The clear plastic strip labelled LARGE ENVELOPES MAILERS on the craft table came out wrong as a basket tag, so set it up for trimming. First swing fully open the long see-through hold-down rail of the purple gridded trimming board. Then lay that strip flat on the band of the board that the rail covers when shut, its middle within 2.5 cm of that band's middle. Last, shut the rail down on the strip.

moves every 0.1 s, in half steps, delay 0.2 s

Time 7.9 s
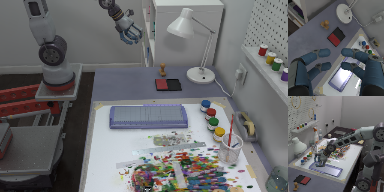C537 R494650559555583502567457439022t518481631i518519630m482519630r482481630e376554550

R482526449487492509500
R480532438485490513500
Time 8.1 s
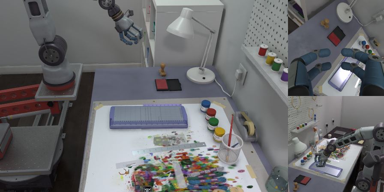C537 R493651557554584501568457441022t518481631i518519630m482519630r482481630e376554550

R477536430482488516500
R475538429482488516500
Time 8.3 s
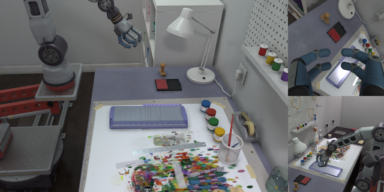C537 R491654552551586498571457445022t518481631i518519630m482519630r482481630e376554550

R475536429482488516500
R478536429482488516500
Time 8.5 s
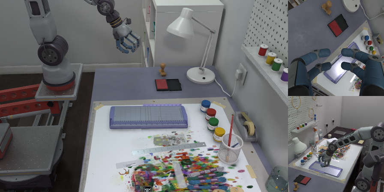C537 R488658545546588495576458451022t518481631i518519630m482519630r482481630e378554551

R478536429483488517500
R477538430483488517500
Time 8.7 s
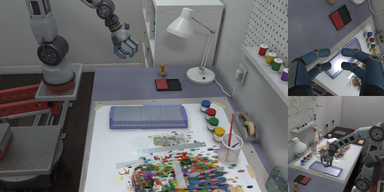C537 R486662537542590492580459457022t518481631i518519630m482519630r482481630e380554552

R477538430483488517500
R477536430485488516500
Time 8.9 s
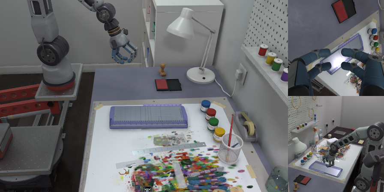C537 R483665530537592489584462462022t518481631i518519630m482519630r482481630e383554552

R477536430485488516500
R475536432486488518500
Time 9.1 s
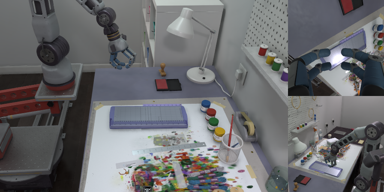C537 R481669523532593485588465469022t518481631i518519630m482519630r482481630e387554551

R477538430484486519500
R477538430486486518500
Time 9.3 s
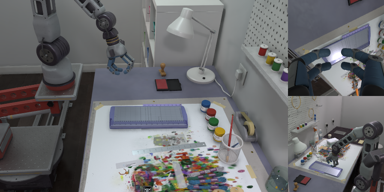C537 R478673516528594482591468474022t518481631i518519630m482519630r482481630e391554550

R477540430486488518500
R477538430486488518500
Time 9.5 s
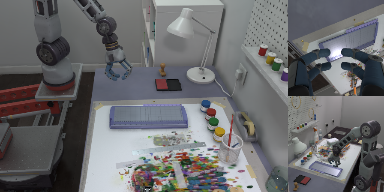C537 R475678507521595478595474482022t518481631i518519630m482519630r482481630e398554547

R478540432486488518500
R478540432487488519500
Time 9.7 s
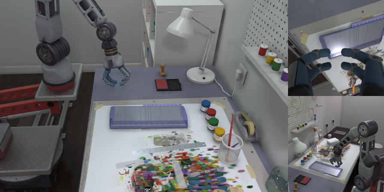C537 R473681502518595475597478485022t518481631i518519630m482519630r482481630e400554546

R479544434489488518500
R478544437489488518500
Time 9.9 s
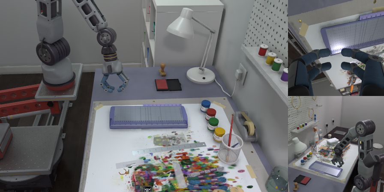C537 R471685495513595471598484491022t518481631i518519630m482519630r482481630e405555543

R480542445490488517500
R483536453491490514500
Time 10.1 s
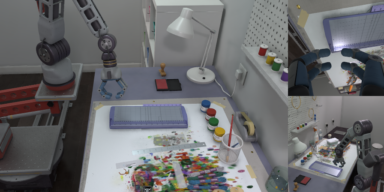C537 R468689488508595469599490496022t518481631i518519630m482519630r482481630e411557539

R488526464494494509500
R492516476495496506500
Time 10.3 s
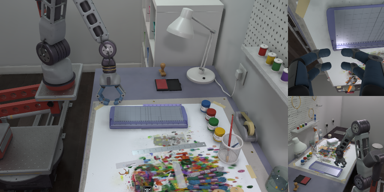C537 R466694482504594466600496500022t518481631i518519630m482519630r482481630e416558534

R496508488
hold
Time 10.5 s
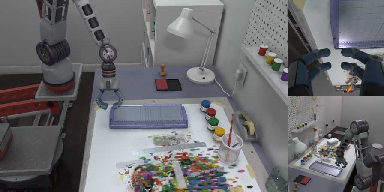C537 R465696479502593464600499502022t518481631i518519630m482519630r482481630e419560531

hold
hold
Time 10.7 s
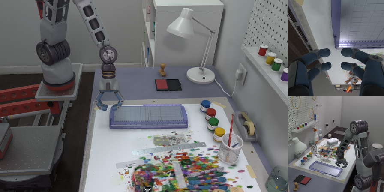C537 R465697478501593463600500503022t518481631i518519630m482519630r482481630e420560530

R498518501
R496538501
R496552501501500502500
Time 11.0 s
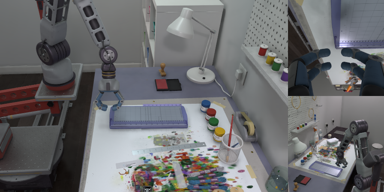C537 R465697478501593463600500502022t518481631i518519630m482519630r482481630e421561530

R497548502
R498538501
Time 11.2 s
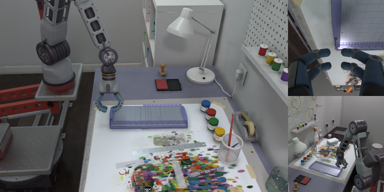C537 R464702478501593463600500502022t518481631i518519630m482519630r482481630e425563527

R500526500
R500514500
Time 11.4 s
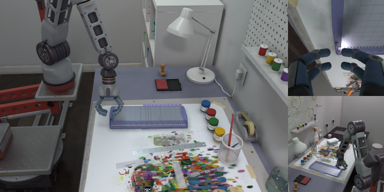C537 R464706478500593464600501502022t518481631i518519630m482519630r482481630e428565525

hold
hold
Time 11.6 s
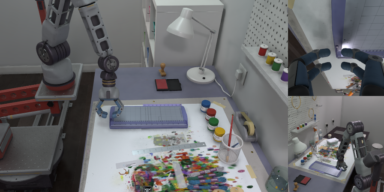C537 R464708478500593464600501503022t518481631i518519630m482519630r482481630e429565524

hold
hold
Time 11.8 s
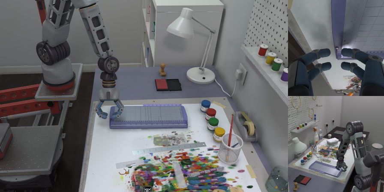C537 R464709478500593463600500502022t518481631i518519630m482519630r482481630e430566524

hold
R500498497
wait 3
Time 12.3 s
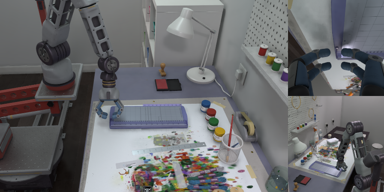C537 R464709478500593463600500502022t518481631i518519630m482519630r482481630e429566524

R500502500
R502506499
R502508496
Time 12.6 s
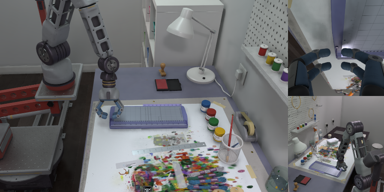C537 R464709478500593463600500502022t518481631i518519630m482519630r482481630e429566524

R504508495
R502508496
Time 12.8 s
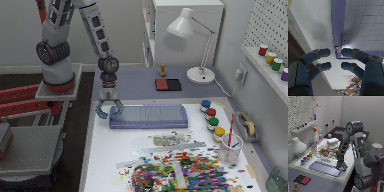C537 R464709478500593463600500503022t518481631i518519630m482519630r482481630e430566524

R502508496
R500508497
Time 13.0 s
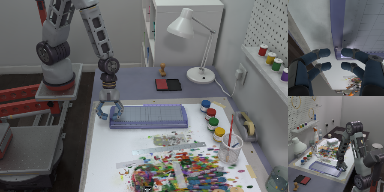C537 R464710477500593463600500502022t518481631i518519630m482519630r482481630e431567523

R502510499
R501510502
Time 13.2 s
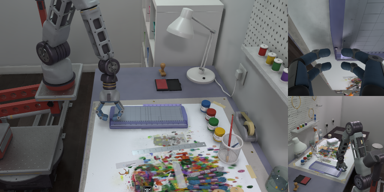C537 R465711477500593463600501502022t518481631i518519630m482519630r482481630e431567522

R501512502
R500510500
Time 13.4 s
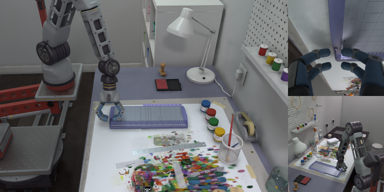C537 R465712477500593463600500502022t518481631i518519630m482519630r482481630e432568522

R500512500
R500498500
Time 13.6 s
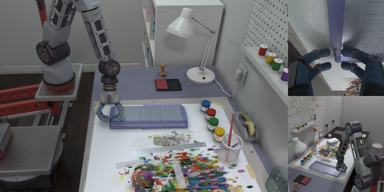C537 R465713477500593463600500502022t518481631i518519630m482519630r482481630e433568521

Ri500501503
hold
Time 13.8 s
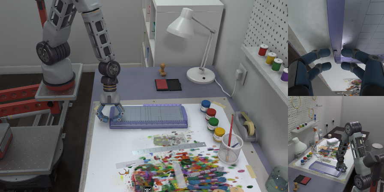C537 R465713477501593464600500502022t518481631i518519628m482519630r482481630e434569521

R499502498i500500501
hold
